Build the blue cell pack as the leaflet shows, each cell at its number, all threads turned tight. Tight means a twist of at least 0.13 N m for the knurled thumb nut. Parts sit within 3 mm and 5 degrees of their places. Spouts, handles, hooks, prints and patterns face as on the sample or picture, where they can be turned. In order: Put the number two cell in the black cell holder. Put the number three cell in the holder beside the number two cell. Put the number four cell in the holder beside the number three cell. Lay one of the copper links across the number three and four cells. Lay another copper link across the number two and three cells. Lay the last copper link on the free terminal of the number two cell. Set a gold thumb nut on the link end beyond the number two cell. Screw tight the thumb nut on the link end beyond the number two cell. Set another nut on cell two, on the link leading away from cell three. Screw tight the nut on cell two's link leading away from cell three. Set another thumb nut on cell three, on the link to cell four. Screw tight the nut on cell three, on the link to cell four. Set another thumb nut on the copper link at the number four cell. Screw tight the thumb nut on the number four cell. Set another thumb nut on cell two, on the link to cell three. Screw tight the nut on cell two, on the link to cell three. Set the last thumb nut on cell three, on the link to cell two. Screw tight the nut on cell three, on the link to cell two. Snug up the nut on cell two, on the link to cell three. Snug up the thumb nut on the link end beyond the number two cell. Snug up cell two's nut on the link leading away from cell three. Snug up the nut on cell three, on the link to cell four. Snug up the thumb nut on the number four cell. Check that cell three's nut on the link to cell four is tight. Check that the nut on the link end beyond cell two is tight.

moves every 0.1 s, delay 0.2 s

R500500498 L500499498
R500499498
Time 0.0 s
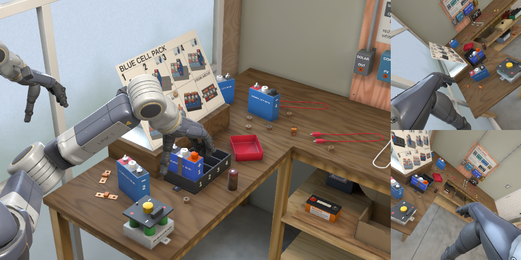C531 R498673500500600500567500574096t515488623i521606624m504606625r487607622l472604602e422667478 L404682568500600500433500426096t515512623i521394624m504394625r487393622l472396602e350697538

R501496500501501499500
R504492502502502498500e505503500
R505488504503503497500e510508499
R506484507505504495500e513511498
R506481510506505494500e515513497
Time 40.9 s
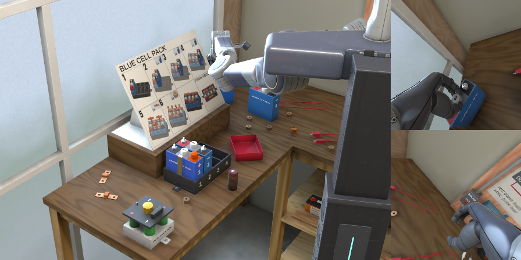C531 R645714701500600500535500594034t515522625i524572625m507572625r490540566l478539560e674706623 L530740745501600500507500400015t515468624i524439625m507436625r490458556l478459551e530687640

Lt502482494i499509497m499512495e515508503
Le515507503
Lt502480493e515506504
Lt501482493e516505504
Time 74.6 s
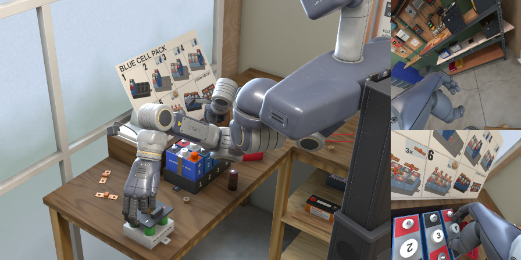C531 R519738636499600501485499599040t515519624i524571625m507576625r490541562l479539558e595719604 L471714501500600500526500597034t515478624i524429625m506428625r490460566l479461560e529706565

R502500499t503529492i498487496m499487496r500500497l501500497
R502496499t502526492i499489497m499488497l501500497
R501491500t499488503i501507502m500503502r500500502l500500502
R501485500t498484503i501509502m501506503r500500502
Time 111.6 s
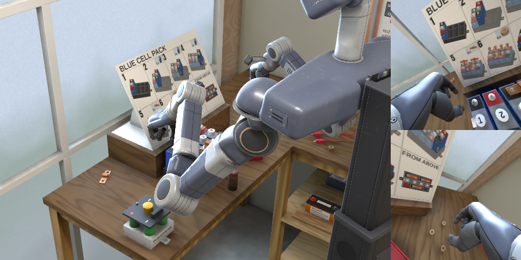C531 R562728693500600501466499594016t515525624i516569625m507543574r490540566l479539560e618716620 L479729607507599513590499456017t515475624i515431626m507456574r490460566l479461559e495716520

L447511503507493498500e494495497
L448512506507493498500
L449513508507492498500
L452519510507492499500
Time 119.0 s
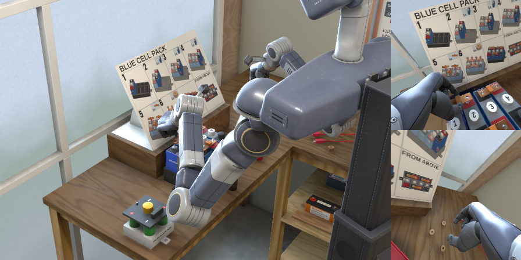C531 R562728693500600501466500594016t515525624i516569625m507543574r490540566l479539560e618716620 L492731617523592532580501440008t515471624i516440626m507456566r490458558l478459553e502722515

L500507499
L501506499
L501505499
L500504499
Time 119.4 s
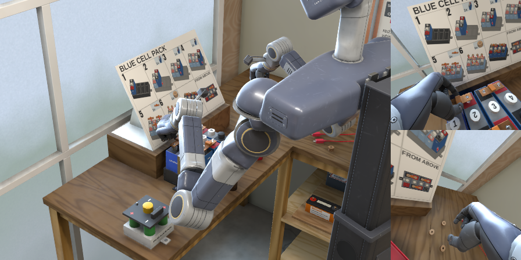C531 R562728693500600501466500594016t515525624i516569625m507543574r490540566l479539560e618716620 L492734617523592532581500441008t515471624i516440626m507456567r490458559l478459554e504723514

hold
hold
hold
hold
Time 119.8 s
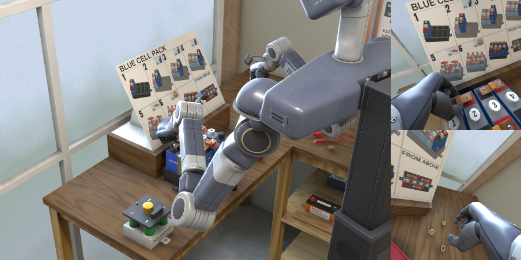C531 R562728693500600501466500594016t515525624i516569625m507543574r490540566l479539560e618716620 L492736617523592532581501441008t516471624i516440626m507456567r490458559l478459554e505724514

hold
L500500499
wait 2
Lt500497499i500503499
Lt500501500i500501500
Lt500502500i500498500
Lt500503500i500497500
L501500499t500503500i500496500
Lt500504500i499492500m500500502r500501502l500500501
Lt500501500m500501503r500500502l500500502
Lm500502504r500500502l500500503
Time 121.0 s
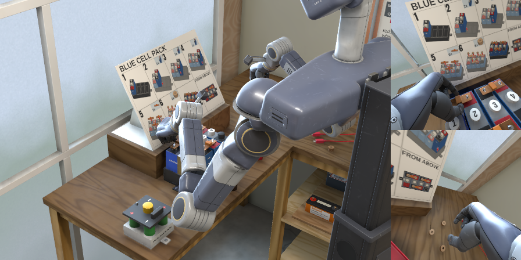C531 R562728693500600501466500594016t515525624i516569625m507543574r490540566l479539560e618716620 L492736617523592532581500441013t515474624i516437626m507456567r490458559l478459554e505724514

Li500499500m499501504r500500502l500500502
Lr500500502l500500502
Lm499500502r500500502
Lm500499502r500500502
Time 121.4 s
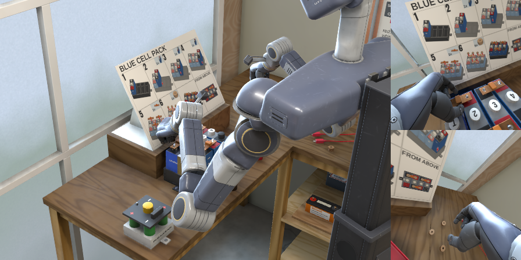C531 R562728693500600501466500594016t515525624i516569625m507543574r490540566l479539560e618716620 L492736617523592532581500441016t515476624i515431626m507458571r490458562l478460556e505724514

L500498499l501500501
L500496499
L501492499r500501501
L501487499m500500501l500501501e490493504
L500481497r500501501
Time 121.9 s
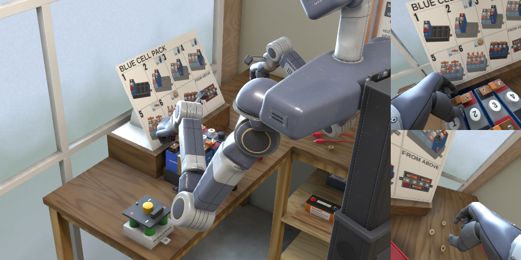C531 R562728693500600501466500594016t515525624i516569625m507543574r490540566l479539560e618716620 L492735617523592532581500441017t515475624i515431626m506457574r490458564l478460558e505724514

L499476494499499501500r500501501
L495480484497497502500
L490492468494494504500l501500501
L490506457492492505500
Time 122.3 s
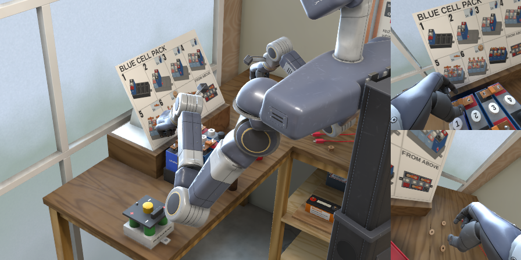C531 R562728693500600501466500594016t515525624i516569625m507543574r490540566l479539560e618716620 L491728616522592532581501442017t515475624i515431626m506457574r490460565l478461559e501721516

L497516453491491505500e519512477
L508522455490491505500
L520524459490491505500
L526528466489491505500
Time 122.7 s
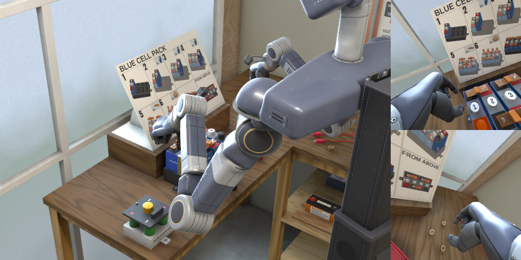C531 R562728693500600500466500594016t515525624i516569625m507543574r490540566l479539560e618716620 L488729600513596524587500451017t515475624i515431626m506457574r490460566l479461560e505724508

L525536474489490504500e550514489
L519540483490491503500e546510492
L511538491492493503500e530505496
L505531496494495503500
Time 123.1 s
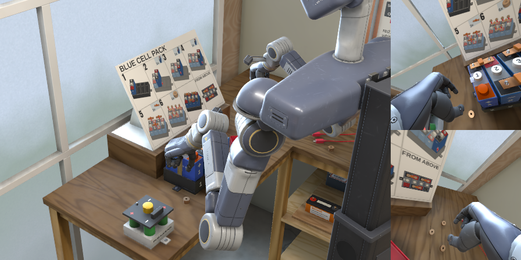C531 R562728693500600501466500594016t515525624i516569625m507543574r490540566l479539560e618716620 L496742585504599510593500464017t515475624i515431626m506457574r490460566l479461560e525731502

L502522498496497502500
L501512498497498500500
L501505498
L502501499500500500500
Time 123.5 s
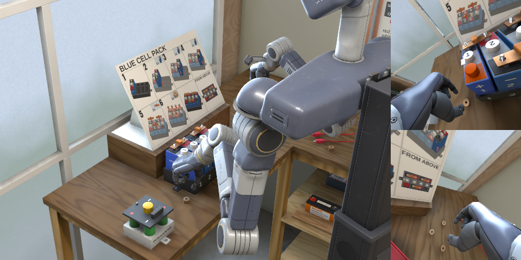C531 R562728694500600500466500594016t515525624i516569625m507543574r490540566l479539560e618716620 L499754582500600502596501471017t515475624i515431626m506457574r490460566l479461560e532733500

hold
hold
hold
L500505498
